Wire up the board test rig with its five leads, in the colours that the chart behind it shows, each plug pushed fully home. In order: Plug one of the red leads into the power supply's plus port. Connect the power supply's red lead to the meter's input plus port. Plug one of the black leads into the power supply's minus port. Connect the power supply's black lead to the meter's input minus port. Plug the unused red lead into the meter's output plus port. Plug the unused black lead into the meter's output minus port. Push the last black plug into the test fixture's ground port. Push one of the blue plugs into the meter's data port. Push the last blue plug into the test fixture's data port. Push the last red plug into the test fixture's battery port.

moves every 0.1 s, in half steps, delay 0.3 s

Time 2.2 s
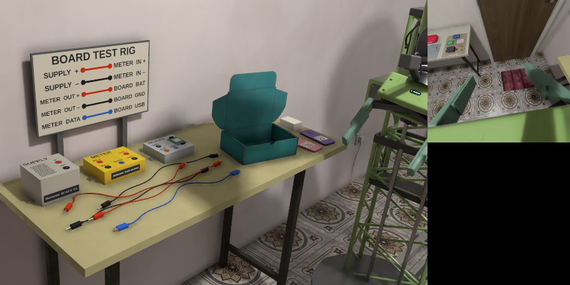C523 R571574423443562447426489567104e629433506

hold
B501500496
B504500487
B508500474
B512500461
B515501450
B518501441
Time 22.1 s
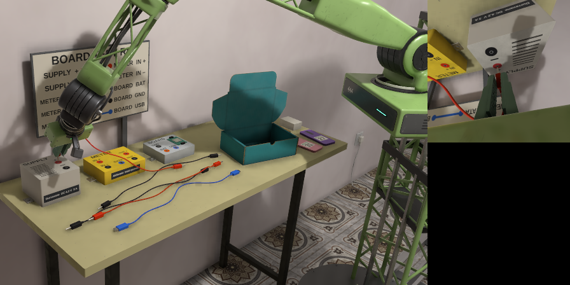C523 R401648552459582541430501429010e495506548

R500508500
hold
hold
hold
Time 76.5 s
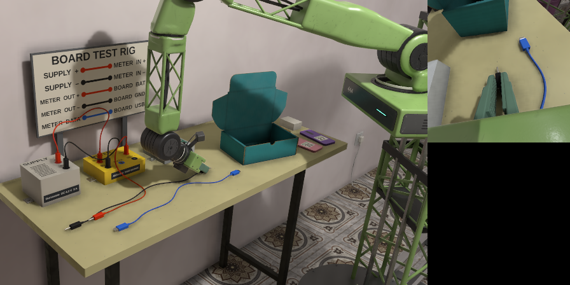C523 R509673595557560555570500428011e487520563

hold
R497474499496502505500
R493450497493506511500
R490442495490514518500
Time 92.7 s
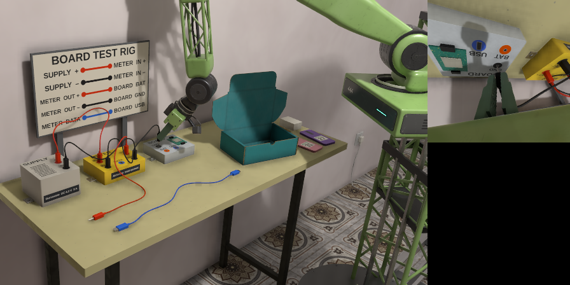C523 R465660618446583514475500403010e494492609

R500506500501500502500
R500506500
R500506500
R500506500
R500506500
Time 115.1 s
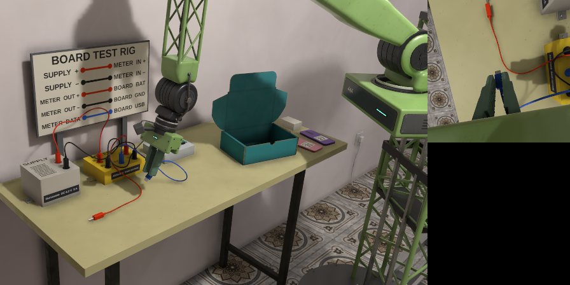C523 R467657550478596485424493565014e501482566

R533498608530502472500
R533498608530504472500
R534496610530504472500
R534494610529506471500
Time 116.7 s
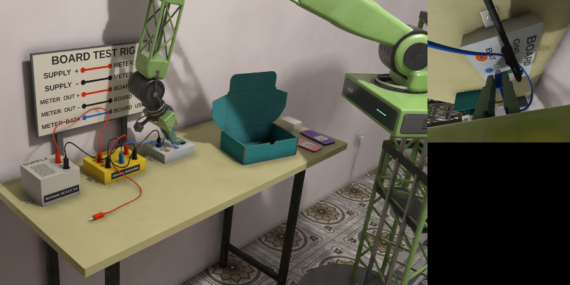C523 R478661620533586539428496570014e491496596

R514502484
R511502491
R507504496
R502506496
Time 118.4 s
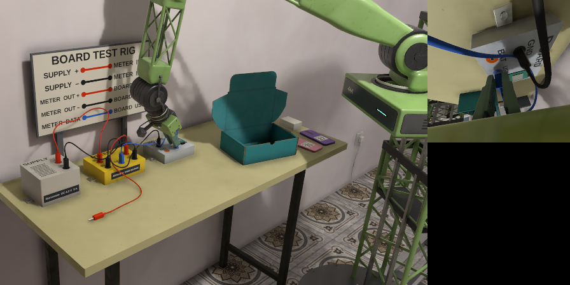C523 R481664617534585540428496570014e490499593

R500518500
hold
hold
R500512500
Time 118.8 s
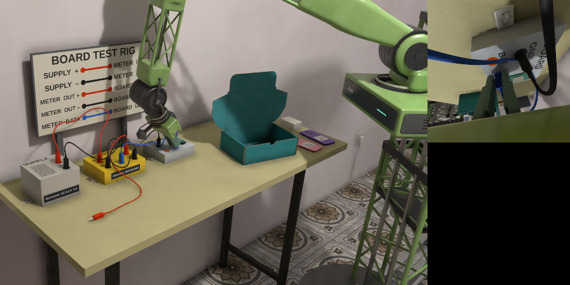C523 R481665617535585540428496570014e490500593

R500506500498500504514
R500504500
hold
hold
hold
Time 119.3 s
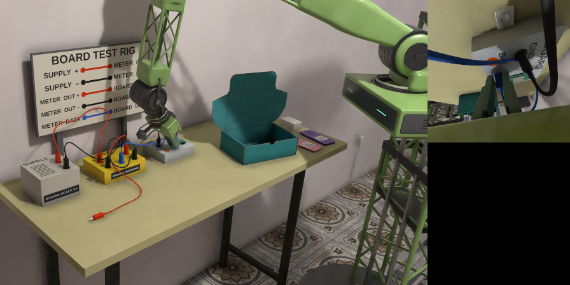C523 R481665617534585540428496570021e490500593

hold
R492480491499498503500
R485460479497498507500
R489446460493496511500
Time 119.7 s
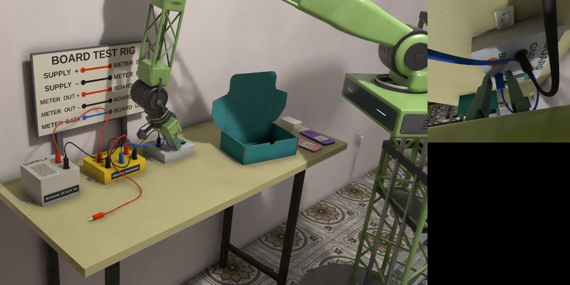C523 R481665617534585540428496570028e490500593

R496446444489494516500
R494464433482494520500
R489486429477496524495
R481500434475500525500
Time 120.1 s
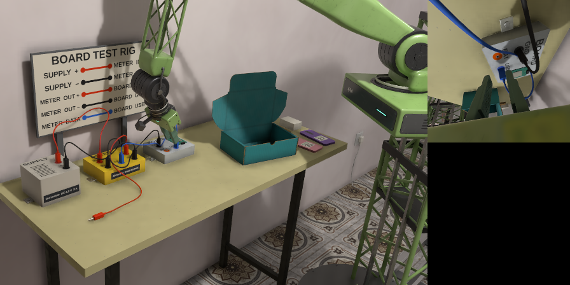C523 R479655609525590536427493568028e496487588

R475504433473500526500
R469504430472498527500
R468506428471498525500
R464506426471500525500
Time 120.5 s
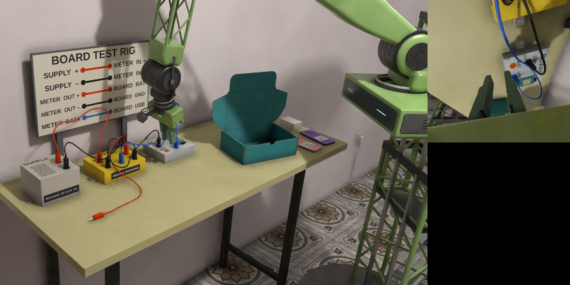C523 R476653596510597522427492567023e499481585

R462506422473500526500
R463506420473498526500
R464504419471498525500
R463504417470498523500
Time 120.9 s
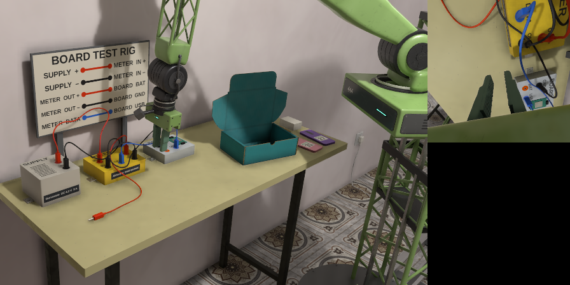C523 R467654577489599500428492568023e501479581

R462502415471500525500
R461502416471500525500
R460502419470498523500
R463504420470498523500
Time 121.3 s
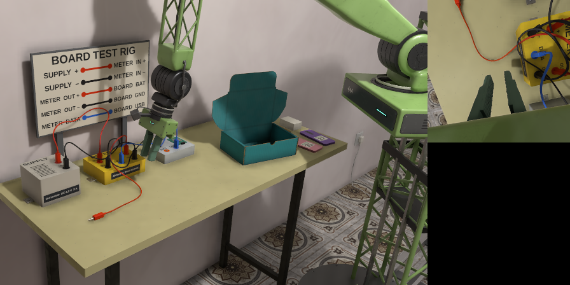C523 R461654562473595482428493569023e500481577

R464504419468500524500
R463504420468500524500
R462510422470498523500
R462520422471498522500
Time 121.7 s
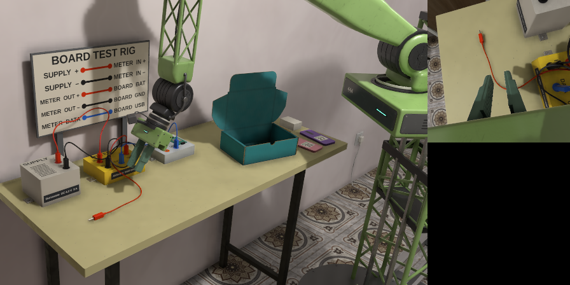C523 R451654541456580459429496570023e497489570

R462530427473498521500
R465540442479498515500
R473546460487498510500
R485530479494500506500
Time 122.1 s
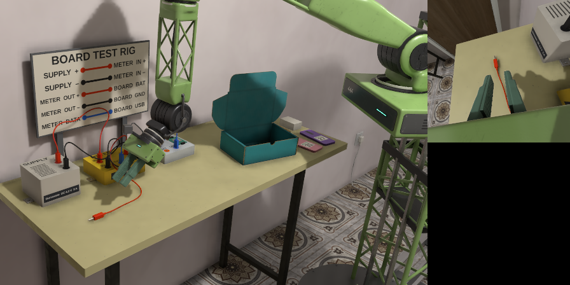C523 R444657526446564445428499569023e493499565

R494512494
R501502502498500501500
hold
hold
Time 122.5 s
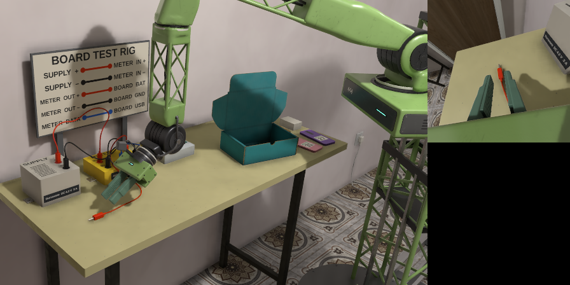C523 R440664519443556440427500569023e489513560

R489512490
R480526479500502500500
R478530476
R484524482
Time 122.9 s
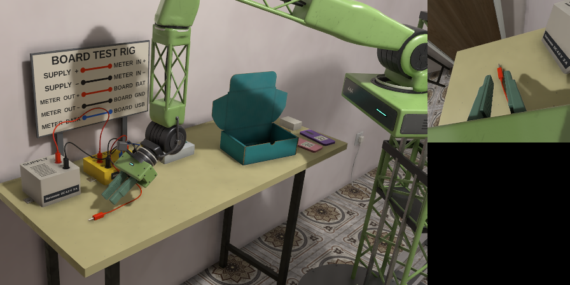C523 R440664519443556440427500569023e489514560

R487522487
R489522490500502500477
R493512493
hold
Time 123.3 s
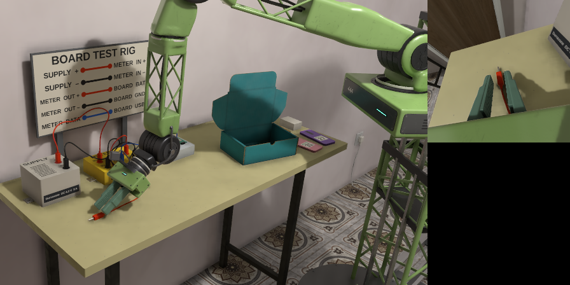C523 R435670514443556440428500569023e488520557

R500502500
hold
hold
hold
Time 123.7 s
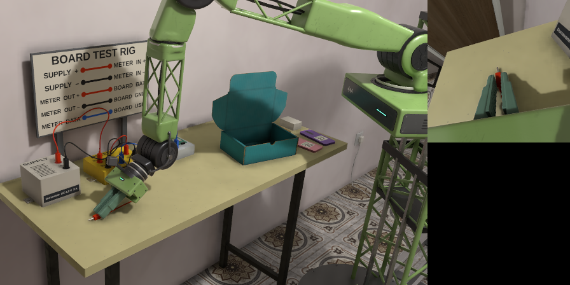C523 R434673513442556440429500570011e488523555

hold
R503476505504496500500
R506450510506490499500
R513440520513482494500
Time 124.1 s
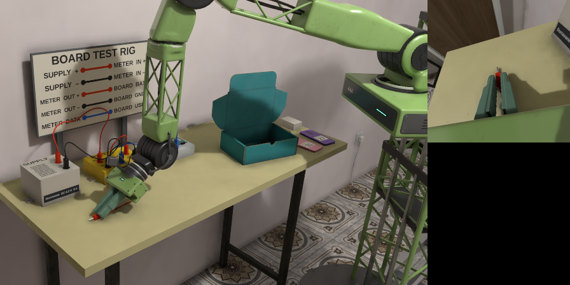C523 R434673513442555440429500570010e488523555

R519454531521476492500
R524468535524472493500
R523478538526472493500
R522488536529472494500
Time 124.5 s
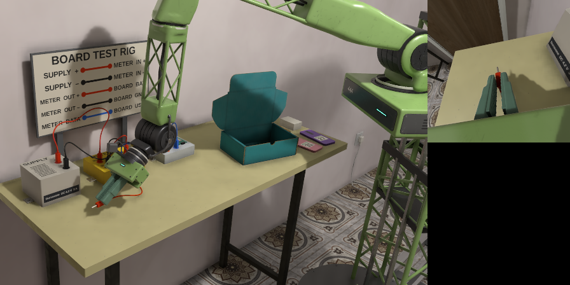C523 R437662517451563440421496561010e491509561

R523490538529472494500
R522492540528474497500
R523496542528476497500
R525498541529476498500
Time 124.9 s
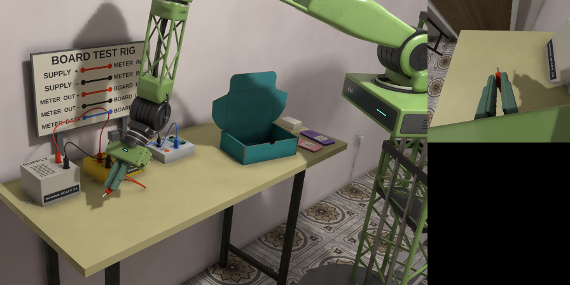C523 R441659524464575444411490543010e493501565

R523496542529476498500
R524498544529476498500
R525498545531476500500
R526498547531476500500
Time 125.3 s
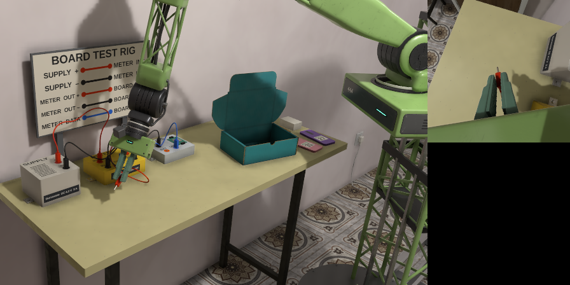C523 R447658533475586456404484523010e495493568

R527498549531476500500
R527502549532476502500
R527500549532476502500
R527498552532476502500
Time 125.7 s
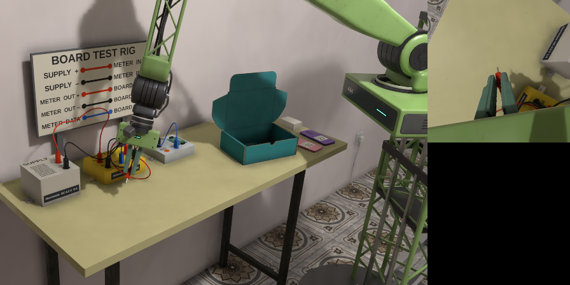C523 R452657544481594473402481501010e498488568

R528500553529476501500
R530502549527476502500
R527500549527476502500
R529500551528476504500
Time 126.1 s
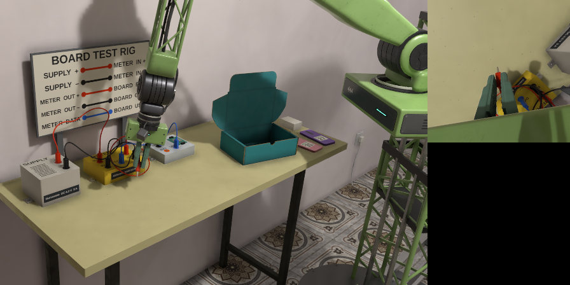C523 R458657556483598494405482475010e500484567

R530498552526474505500
R530498552526474505500
R529496555526472505500
R530496557526472505500
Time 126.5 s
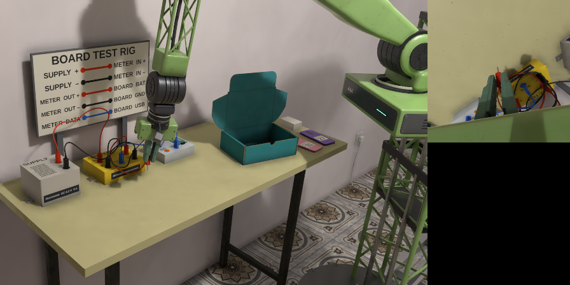C523 R464657567480597510412487454010e501482566

R532496560525472506500
R535496565525470506500
R536494570522468505500
R535496577519468507500
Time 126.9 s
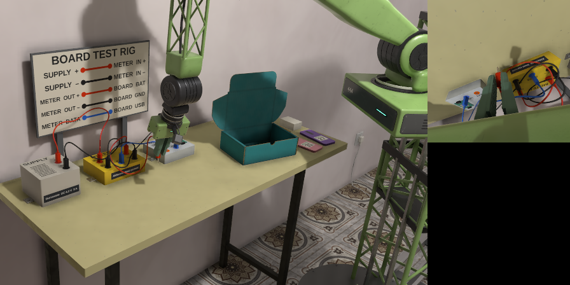C523 R470656578474594522423493437010e501482567

R532498583517468508500
R511510580512474512500
R484522570507482512500
R471524555505490511500
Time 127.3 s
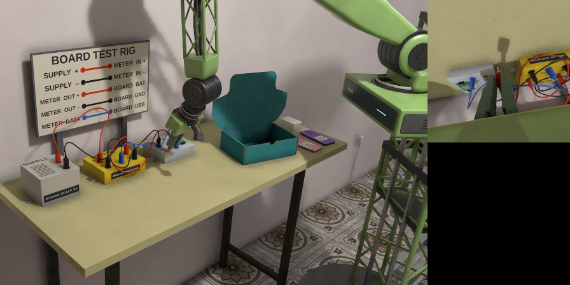C523 R477655594462588528441500420010e499483574

R470518539502496508500
R482510520500500504500
hold
R500500500
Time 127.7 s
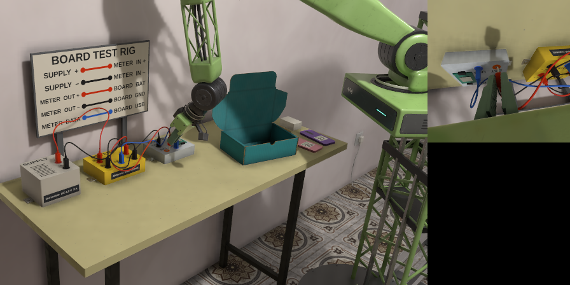C523 R474659609452583528451500413010e494491591

hold
hold
R500502500
R499504498501500502500
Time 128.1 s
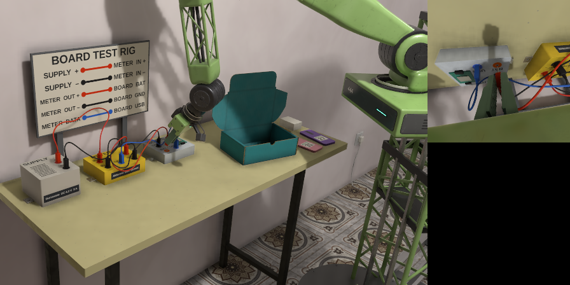C523 R473660610451583528450500413010e493492592

R499506498
R500506500
R501508502
R500508500
hold
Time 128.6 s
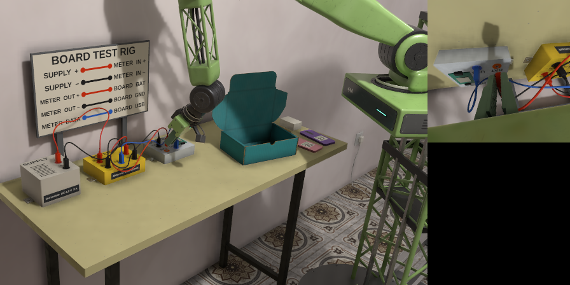C523 R473661610451582528451500413010e493494592

R500502500
hold
hold
R500508500
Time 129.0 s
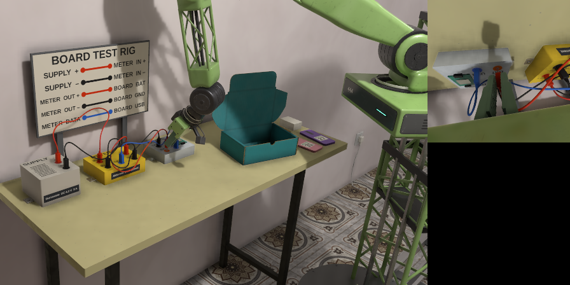C523 R473662610451582528450500413010e492495592

R500514500
R500516500
R500514500
R500516500
R500520500
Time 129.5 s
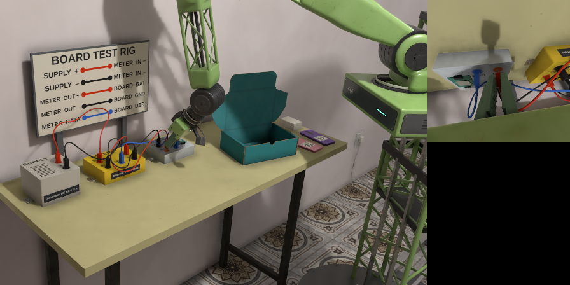C523 R473663610450582528450500413010e491496592

R500520500
R500518500
hold
R500520500
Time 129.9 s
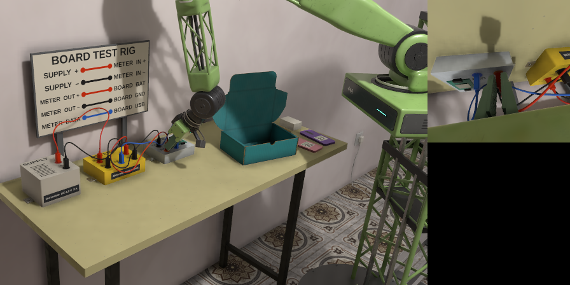C523 R473665610450582529450500413010e491498591

hold
hold
R500512500
R500506500498500497513
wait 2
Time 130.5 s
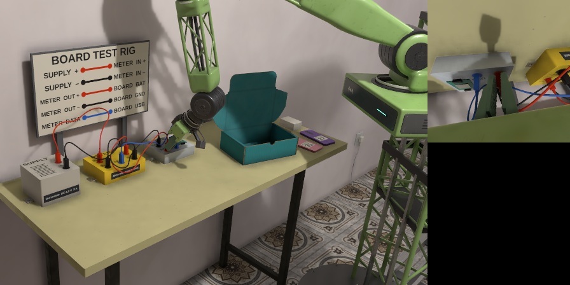C523 R473665610449581529450500413010e490499591

R500498500497500499500
R500498500
hold
hold
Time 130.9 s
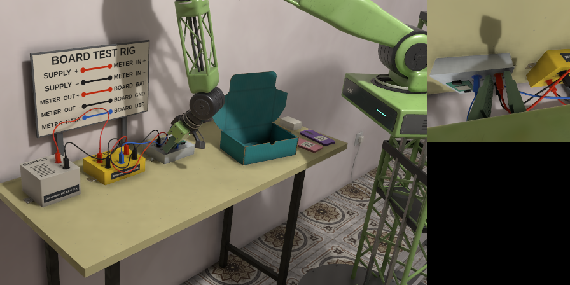C523 R473665610450582528450500413024e491498592

hold
R509484495
R520466487
R529448482
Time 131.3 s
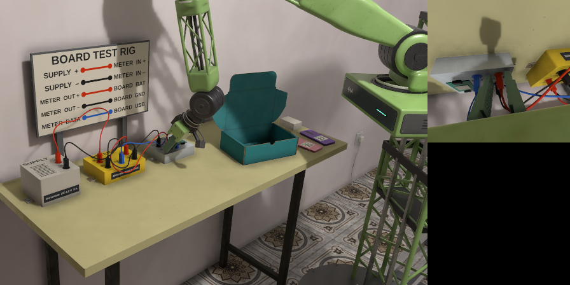C523 R473665610451582528450499413024e491498592

R532438480
R533428477
R534420475
R532418476
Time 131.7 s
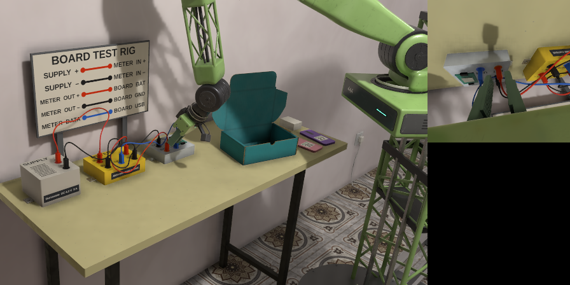C523 R477657607450582528451499413024e494491589

R530418477
R530418477
R530420477
R529428478
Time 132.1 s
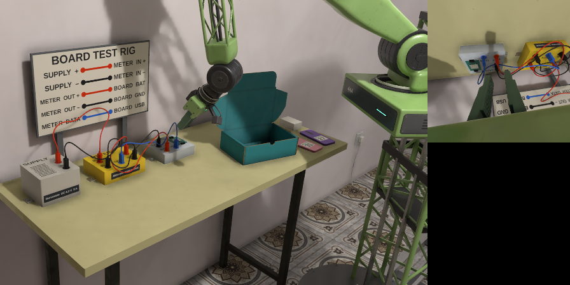C523 R485639602450582528451499413024e503474584

R522440479
R513466490
hold
R498502501
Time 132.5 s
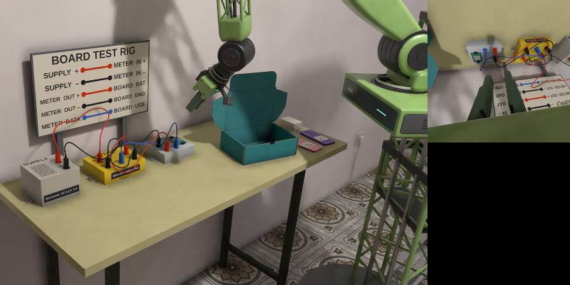C523 R491622597450582528451499413024e516456579

hold
hold
hold
hold
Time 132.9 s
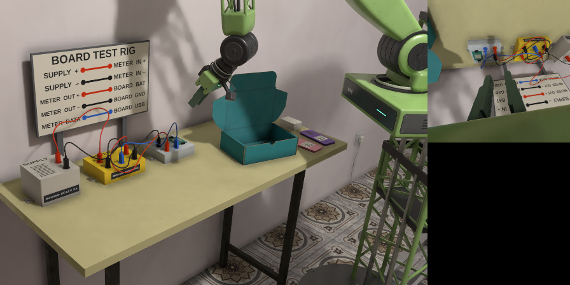C523 R492619596451582528450499413024e520452578

hold
hold
hold
hold
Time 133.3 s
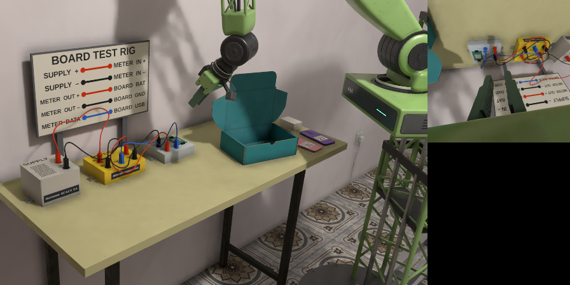C523 R492620596451582528450499413024e520452578

hold
hold
hold
hold
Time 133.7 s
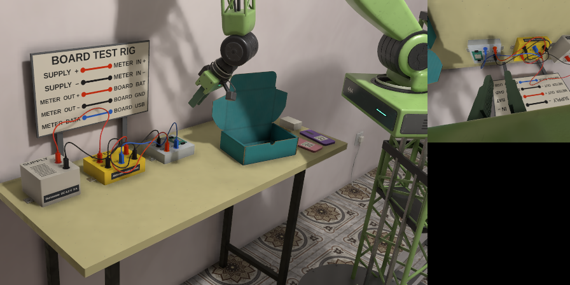C523 R492620596451582528450499413024e520452578

hold
hold
hold
hold
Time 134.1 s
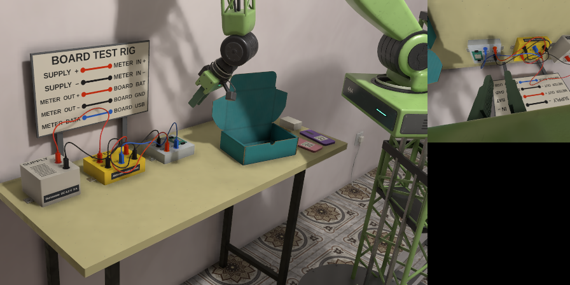C523 R492620596451582528450499413024e520452578

done
